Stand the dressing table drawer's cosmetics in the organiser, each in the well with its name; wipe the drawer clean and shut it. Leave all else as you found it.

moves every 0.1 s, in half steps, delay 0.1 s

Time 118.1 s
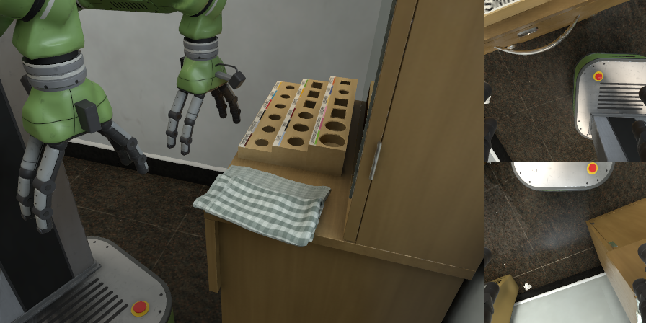C534 R450578351500600500561500579126t518426647i518574647m482574647r482426647e374527348 L482593415500600500438500421126t518574647i518426647m482426647r482574647e408522432

hold
R498500500 E491499
E467498
E433496
L498498500 E399494
E376492
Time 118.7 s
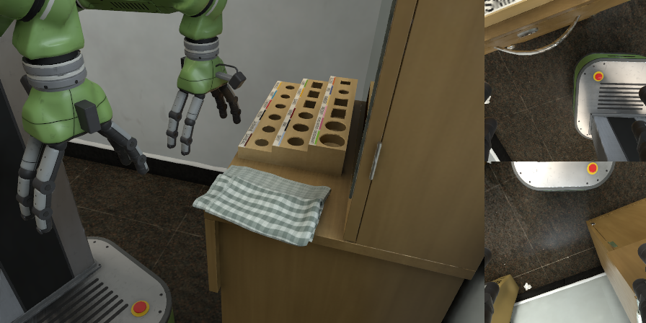C534 R450578351500600500561500579126t518426647i518574647m482574647r482426647e374527348 L483593415500600500438500421126t518574647i518426647m482426647r482574647e408522432

E367492
E374492
L498500501 E397494
E433496
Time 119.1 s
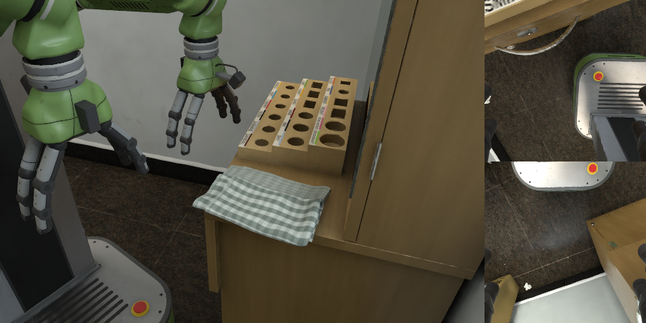C534 R450578351500600500561500579126t518426647i518574647m482574647r482426647e374527348 L482593415500600500438500421126t518574647i518426647m482426647r482574647e408522432

hold
hold
hold
hold
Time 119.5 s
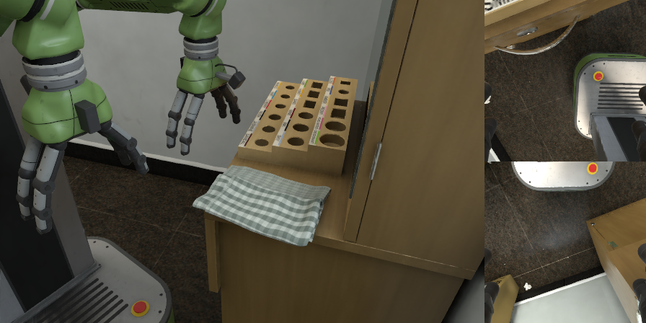C534 R450578351500600500561500579126t518426647i518574647m482574647r482426647e374527348 L482593415500600500438500421126t518574647i518426647m482426647r482574647e408522432

hold
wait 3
Re500498500 Le498512501
hold
hold
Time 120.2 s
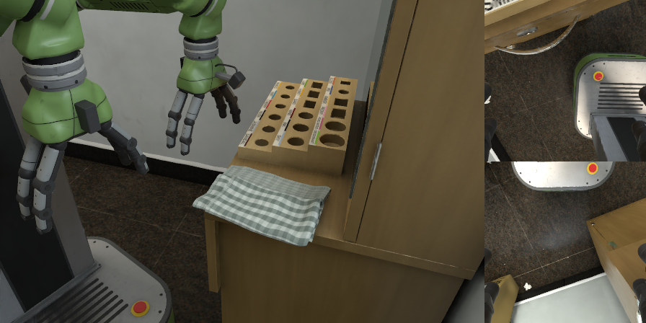C534 R450578351500600500562500579126t518426647i518574647m482574647r482426647e374527348 L482593415500600500438500421126t518574647i518426647m482426647r482574647e408523432

hold
hold
B498502502
B492509511
B483519524
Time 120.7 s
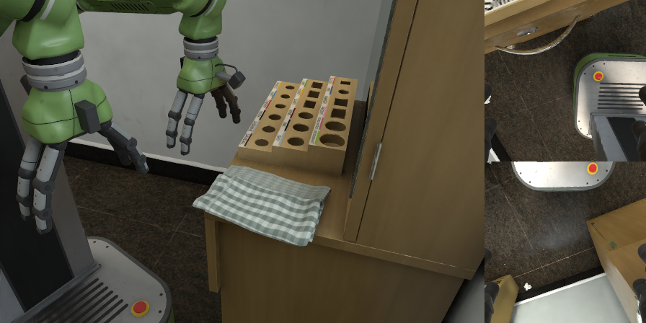C534 R450578352500600500561500579126t518426647i518574647m482574647r482426647e374527350 L482593416500600500439500421126t518574647i518426647m482426647r482574647e407523434

B473529537
B465536547
B458542554
B455545558
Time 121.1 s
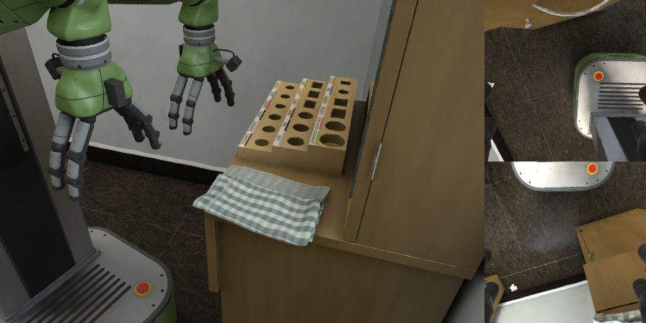C534 R453578372500600501554500584126t518426647i518574647m482574647r482426647e377527362 L479593438500600501446500416126t518574647i518426647m482426647r482574647e403523448

B455546559
B457543557
B462539551
B469532541
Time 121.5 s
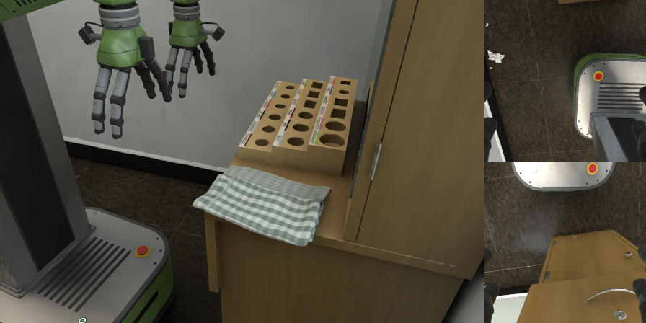C534 R452578410500600500539500592126t518426647i518574647m482574647r482426647e380527387 L467593480500600500461500408126t518574647i518426647m482426647r482574647e391523476

B478524530
B488513517
hold
hold
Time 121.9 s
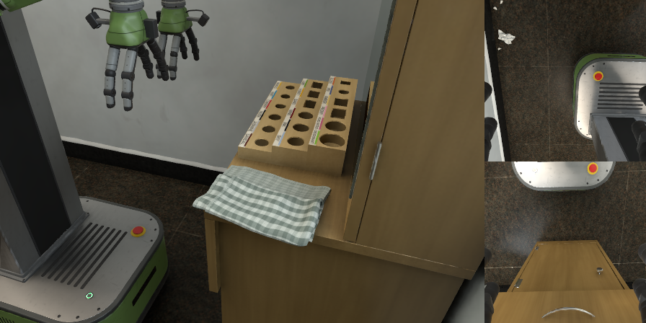C534 R449578431500600499530501595126t518426647i518574647m482574647r482426647e379527401 L457593502500600499470499405126t518574647i518426647m482426647r482574647e382523491

hold
hold
hold
hold
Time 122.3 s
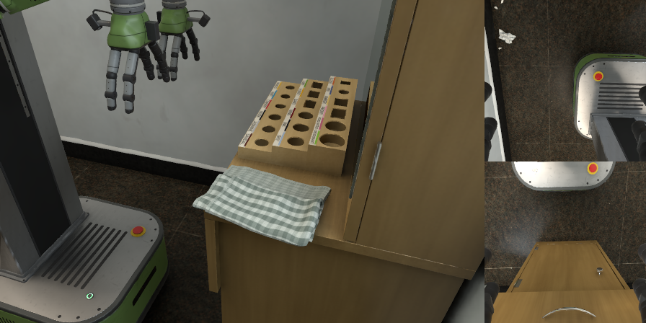C534 R450578429500600500530500595126t518426647i518574647m482574647r482426647e379527400 L458593500500600500470500405126t518574647i518426647m482426647r482574647e382523490

hold
hold
hold
hold
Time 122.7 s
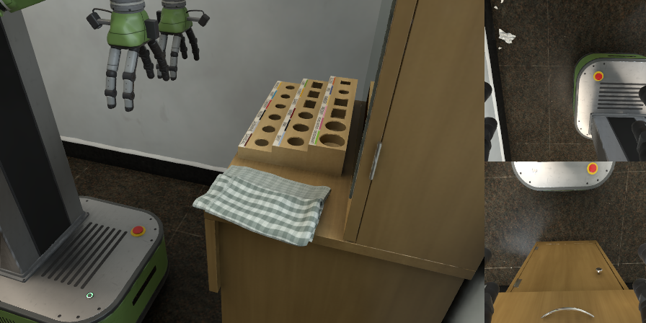C534 R449578430500600500530500595126t518426647i518574647m482574647r482426647e379527401 L458593501500600500470500405126t518574647i518426647m482426647r482574647e382523490

R500506500e500508500 L500506500e500508500
R498518501e500520500 L498518501e500520500
R498532501e500534500 L498534501e500534500
R498544501e500542500 L498544501e500542500
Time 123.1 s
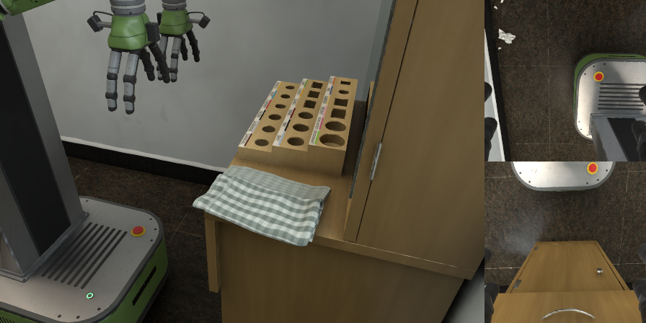C534 R450580430500600500530500595126t518426647i518574647m482574647r482426647e379529401 L458595501500600500470500405126t518574647i518426647m482426647r482574647e382525490

R500556500e500548500 L500554500e500546500
R499554498e500548500 L499554498e500548500
R499550498e500548500 L499550498e500548500
R498548501e500546500 L498546501e500548500
